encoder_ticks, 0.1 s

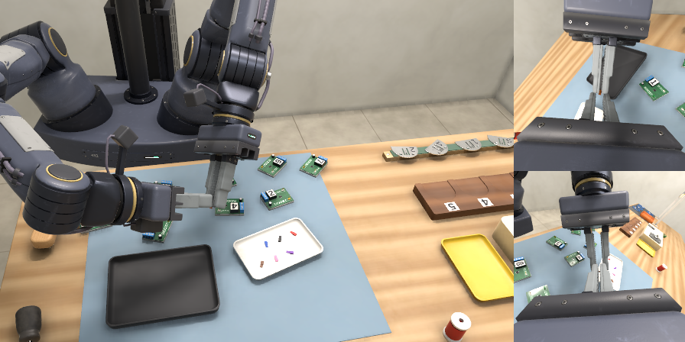R joints -12 78 50 38 -4 82 -117, 510 214 119, -48 74 -48, 58 67 47, 3. L joints 10 5 6 124 -6 4 -60, 496 234 107, 73 -17 -66, -58 -67 -47, 13. Torso joints 383. Camera 1014 278 636, -75 3 -67, 1 100 4
1912,2931,2616,2480,2003,2981,719,3,2165,2104,2112,3458,1980,2092,1368,13,383

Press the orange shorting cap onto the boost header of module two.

1915,2924,2615,2474,2003,2992,724,0,2174,2080,2120,3464,1986,2114,1370,54,383
